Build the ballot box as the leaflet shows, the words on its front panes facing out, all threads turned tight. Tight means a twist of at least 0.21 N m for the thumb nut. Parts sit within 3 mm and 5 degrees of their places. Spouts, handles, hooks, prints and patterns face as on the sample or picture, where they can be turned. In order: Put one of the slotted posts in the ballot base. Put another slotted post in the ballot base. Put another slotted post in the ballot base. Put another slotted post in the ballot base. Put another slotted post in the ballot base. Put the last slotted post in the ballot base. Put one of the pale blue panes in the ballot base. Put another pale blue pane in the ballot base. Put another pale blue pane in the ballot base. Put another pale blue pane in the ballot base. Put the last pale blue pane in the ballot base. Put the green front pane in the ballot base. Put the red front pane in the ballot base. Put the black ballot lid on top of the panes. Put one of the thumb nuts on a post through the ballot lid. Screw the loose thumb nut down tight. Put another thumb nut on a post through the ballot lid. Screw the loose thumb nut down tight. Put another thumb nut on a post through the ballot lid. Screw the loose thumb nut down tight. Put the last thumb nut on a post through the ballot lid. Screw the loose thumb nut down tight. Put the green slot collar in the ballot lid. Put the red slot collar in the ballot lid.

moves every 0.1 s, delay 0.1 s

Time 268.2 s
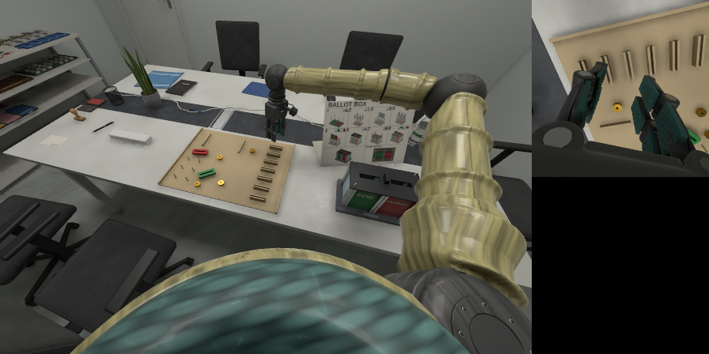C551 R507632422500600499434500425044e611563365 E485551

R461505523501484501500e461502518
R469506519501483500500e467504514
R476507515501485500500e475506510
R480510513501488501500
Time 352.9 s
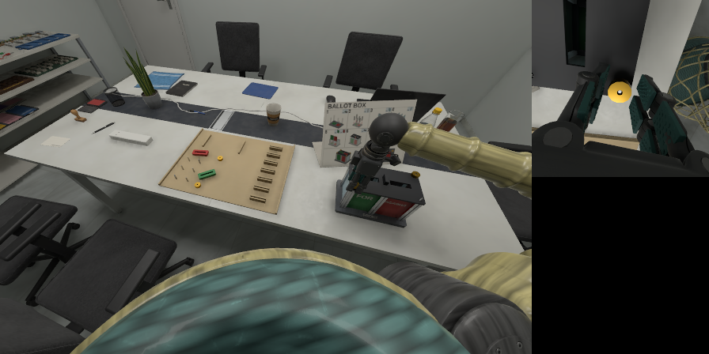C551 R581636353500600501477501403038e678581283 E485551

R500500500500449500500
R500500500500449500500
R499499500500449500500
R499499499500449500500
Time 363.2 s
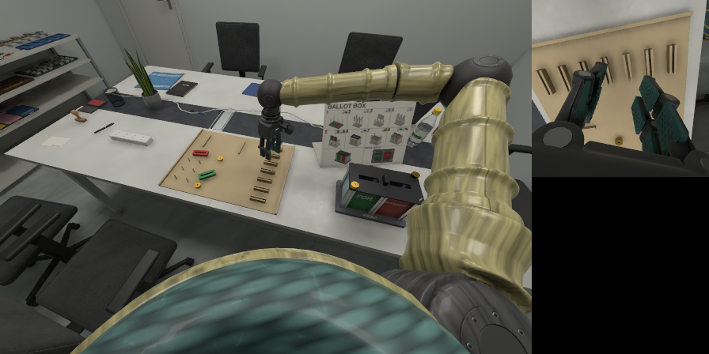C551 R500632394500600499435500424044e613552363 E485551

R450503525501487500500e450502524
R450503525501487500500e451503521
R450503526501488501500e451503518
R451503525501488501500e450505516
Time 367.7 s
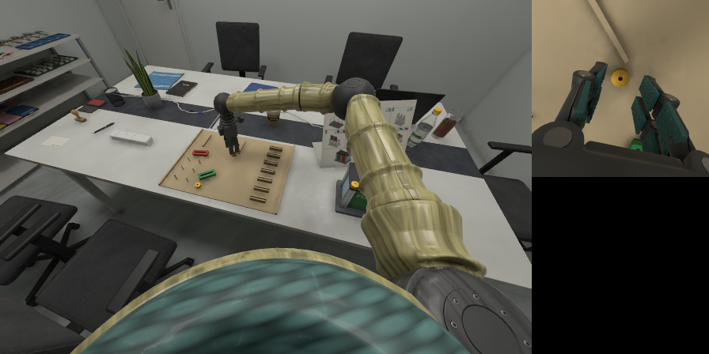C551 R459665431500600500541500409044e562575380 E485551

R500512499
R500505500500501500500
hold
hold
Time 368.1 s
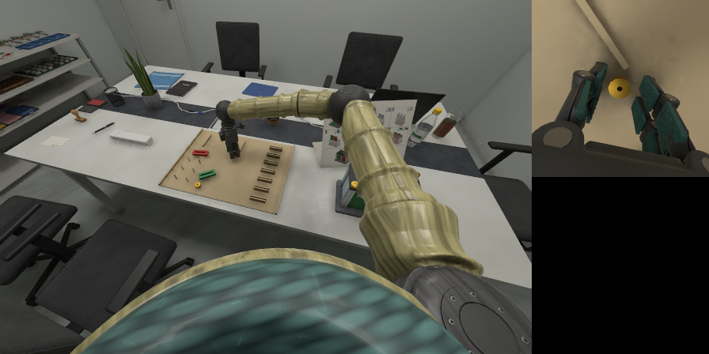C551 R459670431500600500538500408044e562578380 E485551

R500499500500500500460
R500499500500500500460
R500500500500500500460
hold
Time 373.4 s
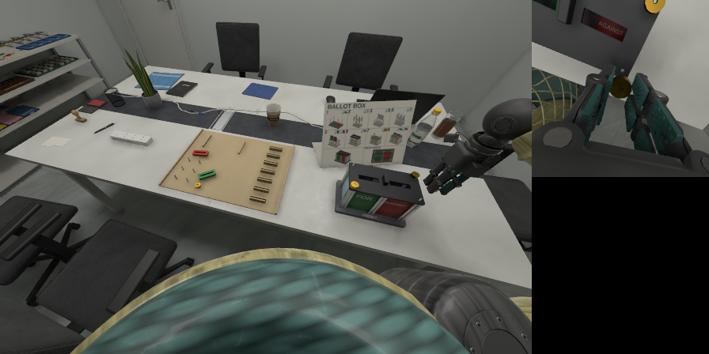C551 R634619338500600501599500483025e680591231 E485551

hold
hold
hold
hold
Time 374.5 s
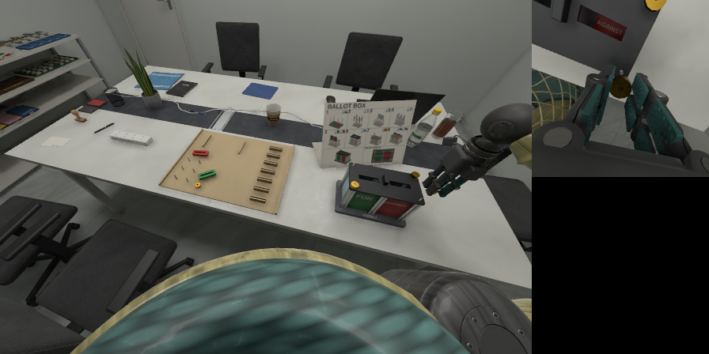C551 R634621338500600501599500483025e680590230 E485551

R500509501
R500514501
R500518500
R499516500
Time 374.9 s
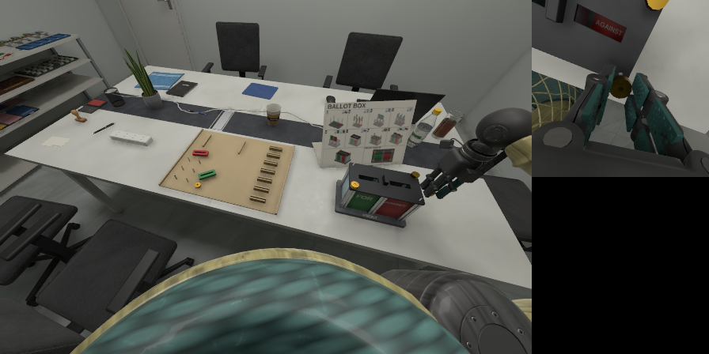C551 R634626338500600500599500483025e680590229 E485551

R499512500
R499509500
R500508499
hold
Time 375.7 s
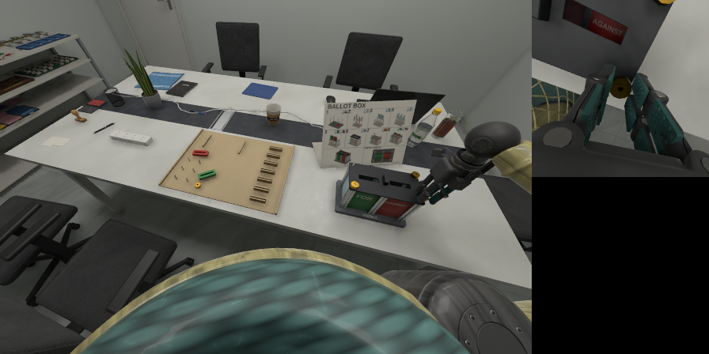C551 R634632338500600501599500483025e680589228 E485551

R500502500
R500503500
R499503500500502500500
R499502500500513500500
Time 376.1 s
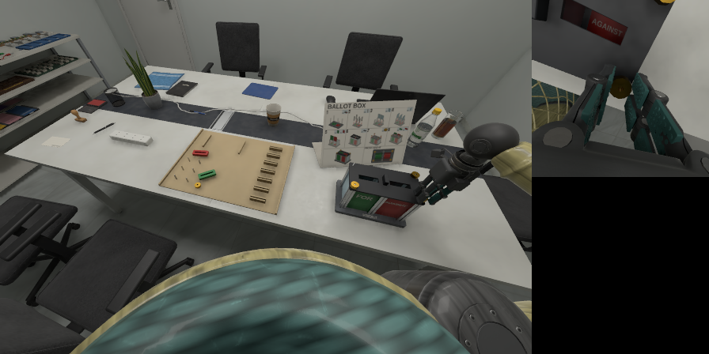C551 R634633338500600501598500482025e680589228 E485551

R499501500500525500500
R499501500500538500500e499505501
R499501500500547500500
R499501500500550500500
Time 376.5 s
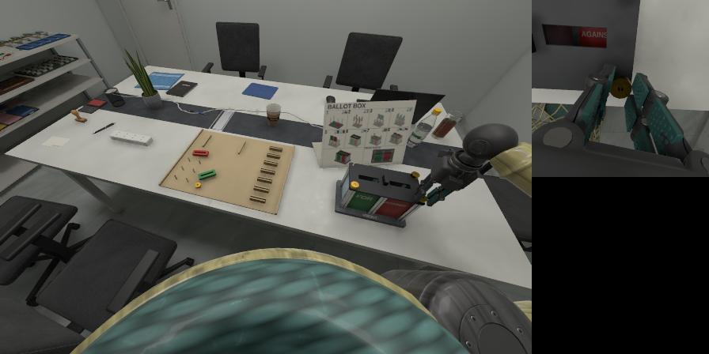C551 R634634338500600501576500435025e679591228 E485551

R499501500500551500500
R499501500500552500500
R499501500500552500500e500505499
R499501500500552500500
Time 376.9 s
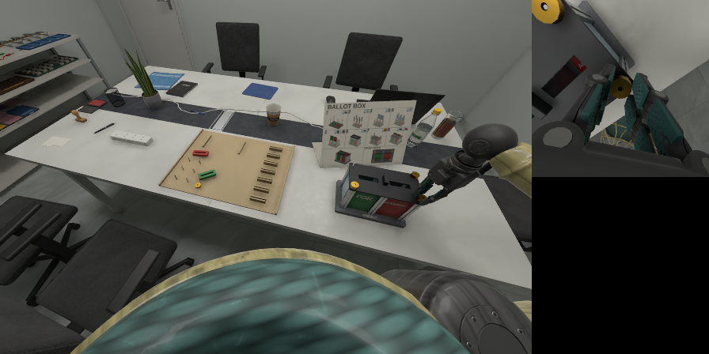C551 R634633338501600501510501400025e679591228 E485551

R499501500500551500500
R499501500500551500500
R499501500500552500500e500505499
R499501499500552500500
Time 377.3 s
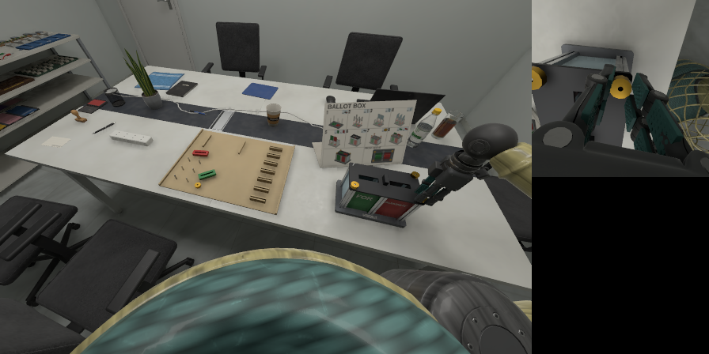C551 R634633338501600501437501422025e679592228 E485551

R499501499500551500500
R499501499500551500500
R499501499500551500500e499505500
R499501499500551500500
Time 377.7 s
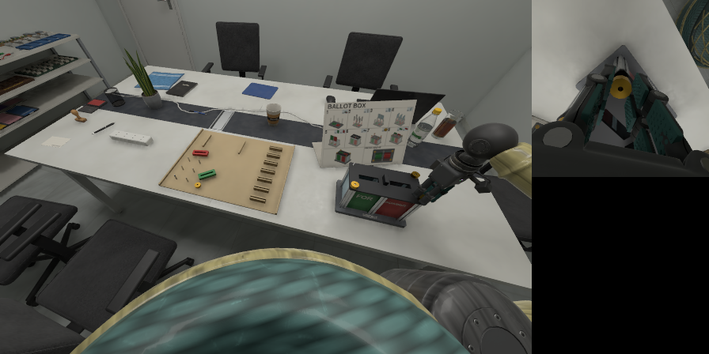C551 R634633338501600501401501487025e679594228 E485551

R499501499500552500500
R499501499500552500500
R499501499500551500500e499505501
R498501499500551500500
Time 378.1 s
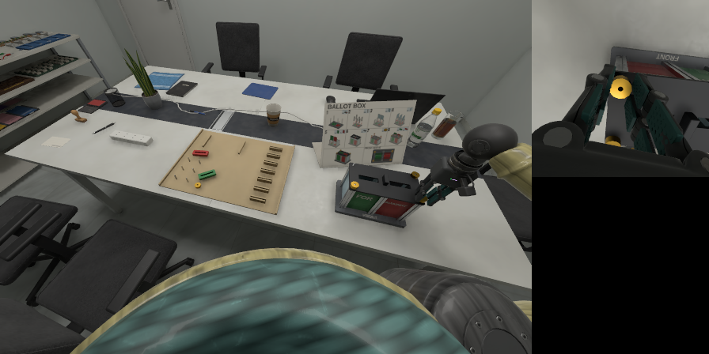C551 R635634338501600501420500560025e679595228 E485551

R498501500500552501500
R498501500500552501500
R498501500500551500500e500506498
R498501500500552500500
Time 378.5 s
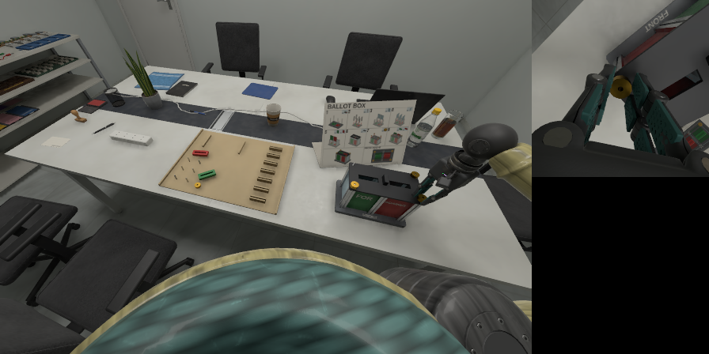C551 R634633338501600500485500599025e679596229 E485551

R498501500501552500500
R499501500501551500500e499504498
R499501500500543500500
R499501500500534500500
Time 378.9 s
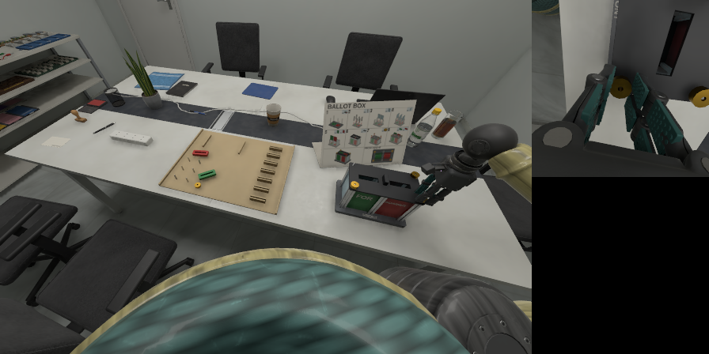C551 R635634338501600500554499584025e679597229 E485551

R498501500501521500500
R499501500501509500500
hold
hold
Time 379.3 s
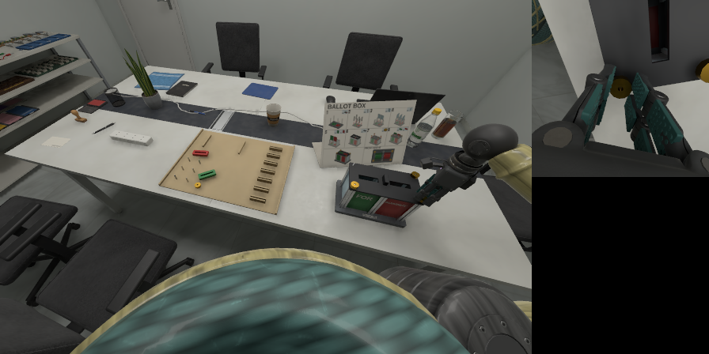C551 R634634338501600501569499572025e678598228 E485551

R499500500
hold
hold
hold
R499499500
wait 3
R499500500500501500513
R499501500500500500500
R499501500500488500500
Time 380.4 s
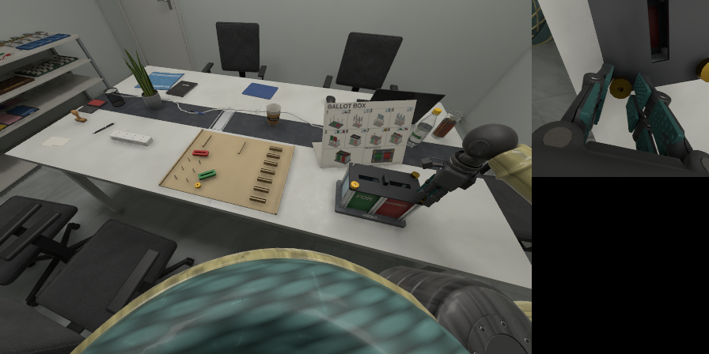C551 R634634338501600501569499572038e679598228 E485551

R499501500500474500500
R499500500500462500500
R499500500500453500500
R500500500500449500500e500499500
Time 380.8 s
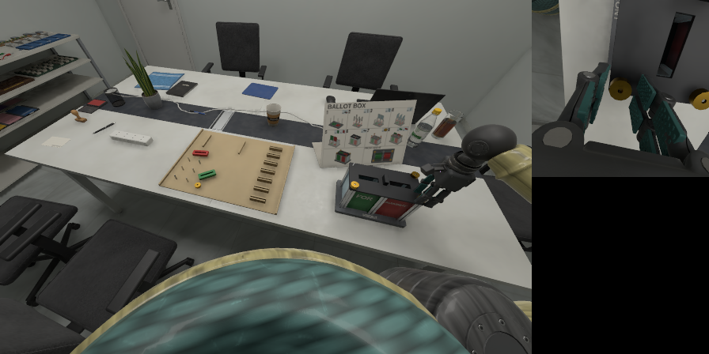C551 R634634338500600501522499598038e679596228 E485551

R500500500500449500500
R500500500500448500500
R499500500500448500500
R499500499500449500500e500499500
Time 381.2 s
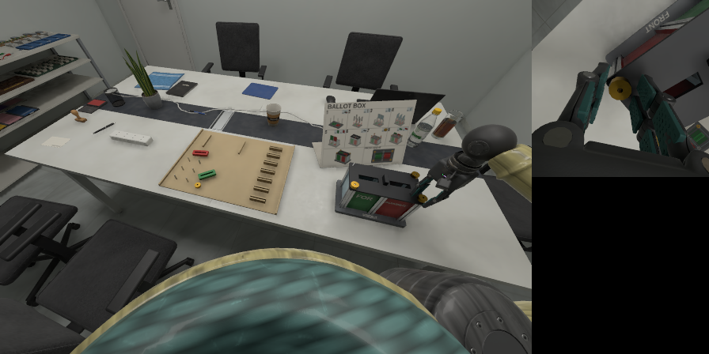C551 R634634338500600501447499585038e679594228 E485551

R500500499500448499500
R500500500500448499500
R499500500500448500500
R499500500500448500500e500499499
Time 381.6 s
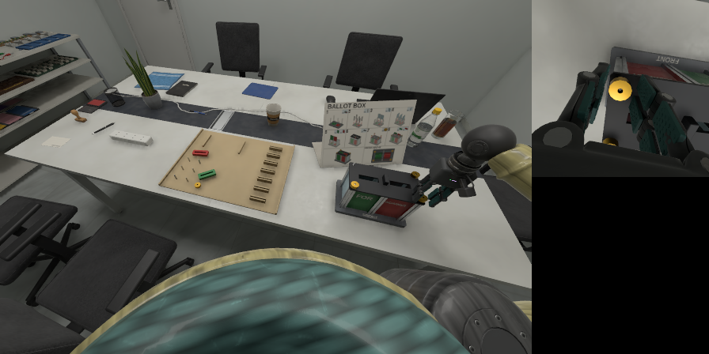C551 R634634338500600501402500522038e679593228 E485551

R499500500500448500500
R500500500500448500500
R500500500500448500500
R499500499500449500500e500499499
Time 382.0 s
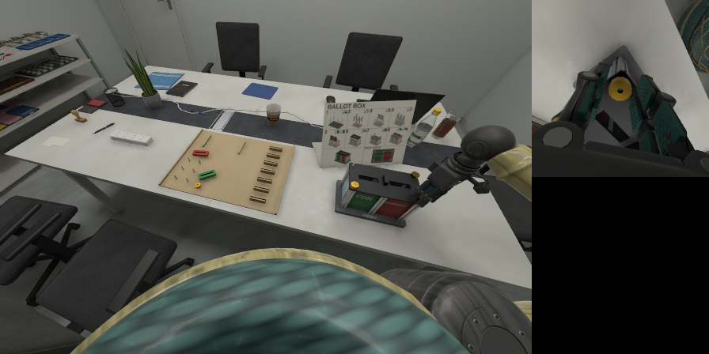C551 R634635338500600501416501446038e679592228 E485551

R499500499500449500500
R499500500500449500500
R499500500500448500500
R499500500500448500500e501499498
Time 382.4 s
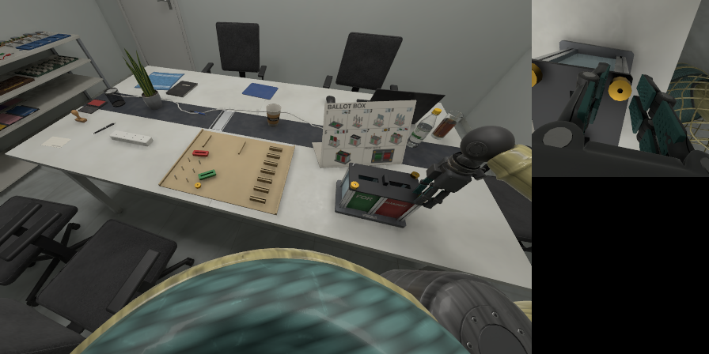C551 R634635338500600500478500402038e679591228 E485551

R500500500500449500500
R500500500500449500500
R499500500500448500500
R499500499501449500500e499500499
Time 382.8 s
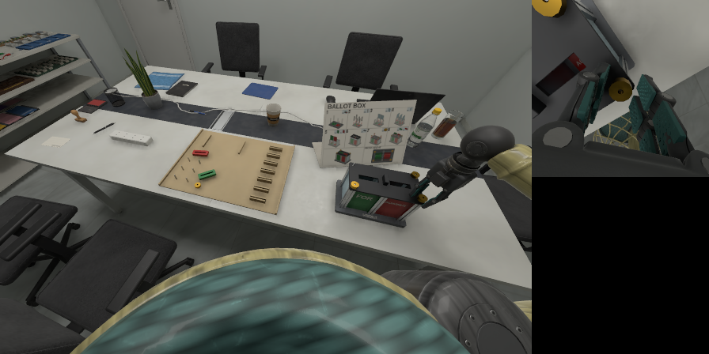C551 R634635338500600500553500415038e680589228 E485551

R499500500501448500500
R500500500500448500500
R500500500500450500500
R499500500500458500500
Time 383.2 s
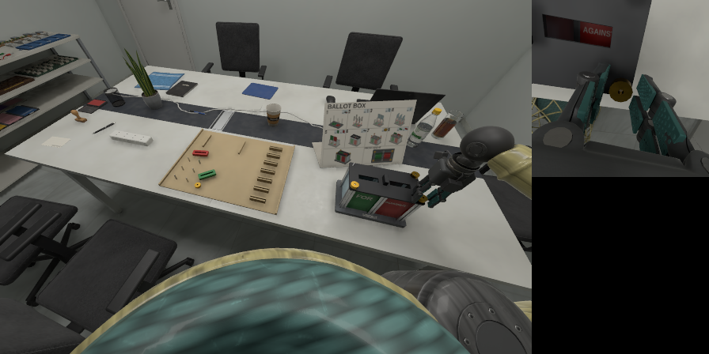C551 R634635338500600501597500477038e680588227 E485551

R499499499500469500462
R499499499500483500500
R500500500500496500500
R499500500500501500500
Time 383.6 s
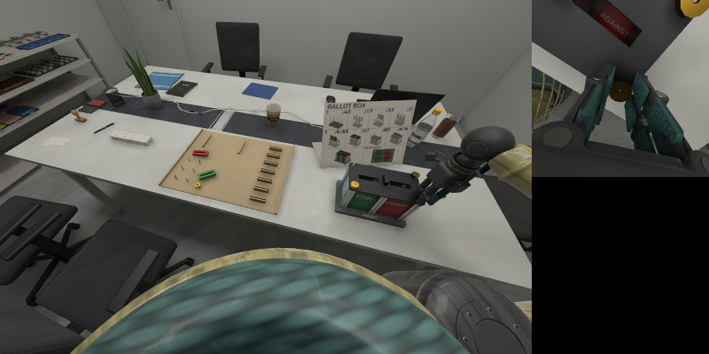C551 R634635338500600501600500506025e680587227 E485551

R499500500500504500500e500504499
R499500500500512500500e500504499
R499500500500523500500
R499500500500535500500
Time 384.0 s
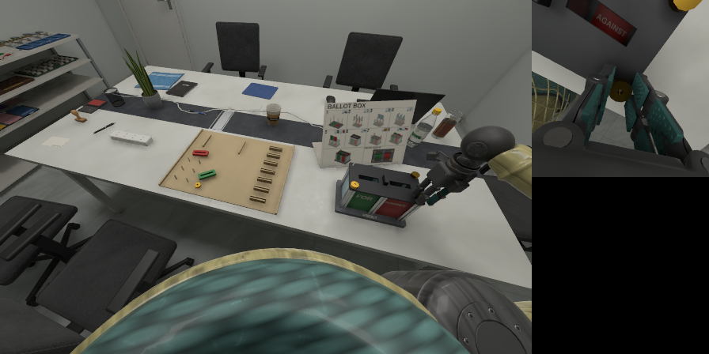C551 R634635338500600501599500487025e680588227 E485551

R499500500500545500500
R499500500500551500500e500505499
R499500500500552500500
R499500500500552500500
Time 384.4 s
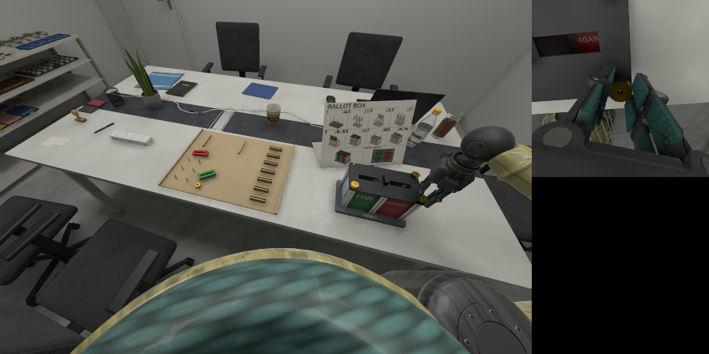C551 R634635338500600501566500424025e680589227 E485551

R499500500500551500500
R499500500500551500500e499506501
R499500500500551500500
R499500500500551500500
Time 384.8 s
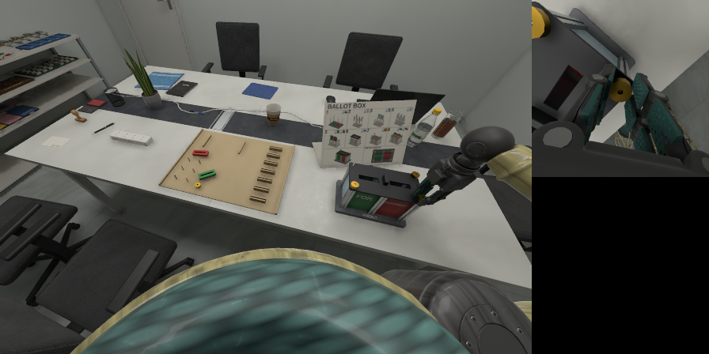C551 R634636338500600501494501400025e679591228 E485551

R499500500500552500500
R499500500500552500500
R499500500500551500500e500505499
R499500500500551500500
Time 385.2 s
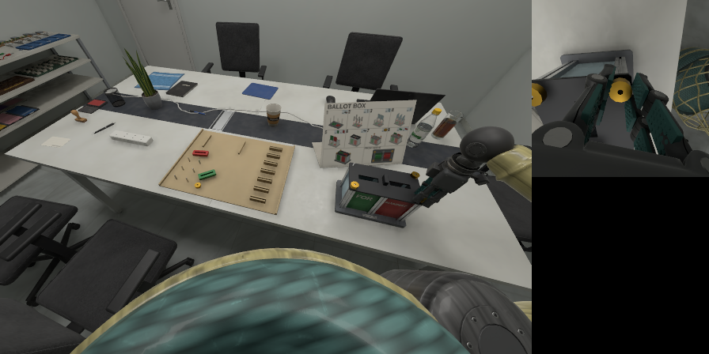C551 R634636338501600501425501434025e679592228 E485551

R499500500500551500500
R499500500500551500500e500504499
R499500500500552500500
R499500500500552500500
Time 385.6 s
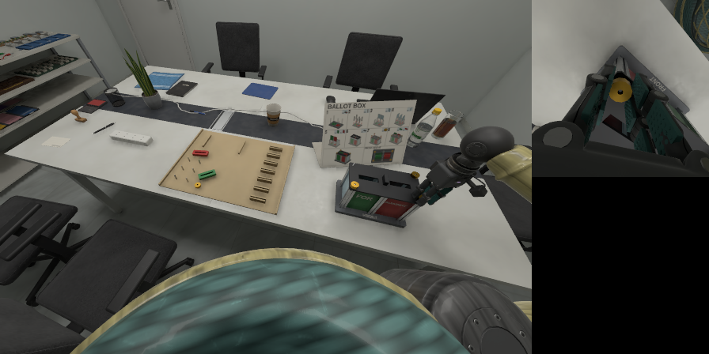C551 R634635338501600500400501505025e679593228 E485551

R499500500500552500500e499506501
R499500500500552500500
R499500500500551500500
R499500500500551500500
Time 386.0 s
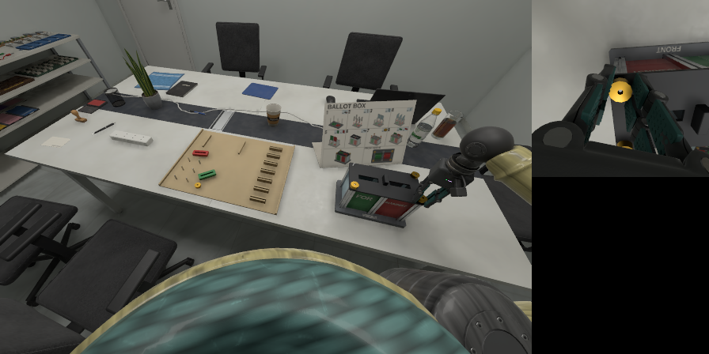C551 R634636338500600500433500575025e679595228 E485551

R499500500500551500500e499506501
R499500500500551500500
R499500500500551500500
R499500500500551500500
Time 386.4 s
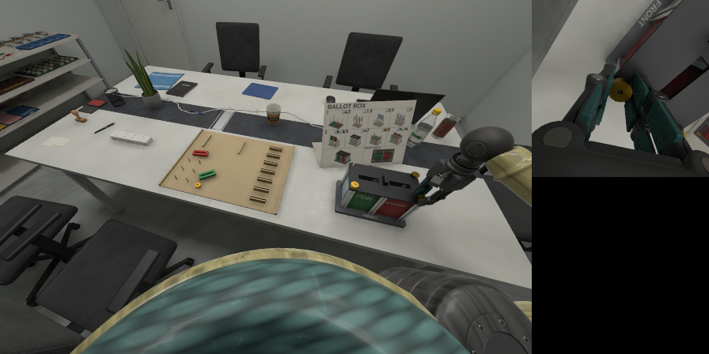C551 R634636338500600500504500600025e679597228 E485551

R499500500500550500500e499506501
R499500500500542500500
R499500500500531500500
R499500500500517500500
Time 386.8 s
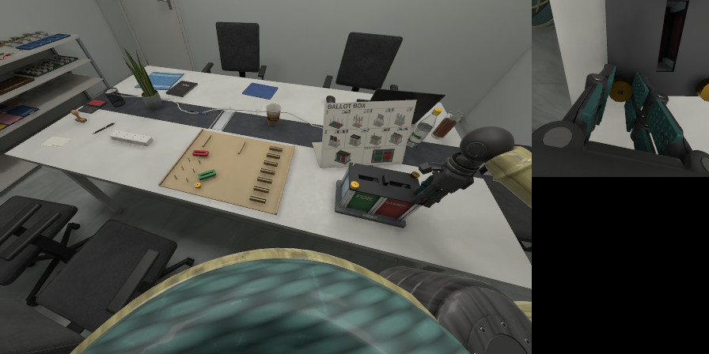C551 R634636338500600500562499578025e678598228 E485551

hold
hold
R499500500500501500513
R499500500500500500500
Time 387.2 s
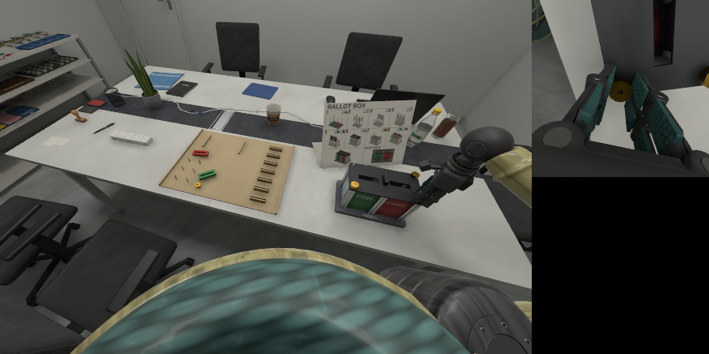C551 R634636338500600501567499575028e678598228 E485551

R499500500500488500500
R500500500500474500500
R500499500500461500500
R499499500500453500500e501498498
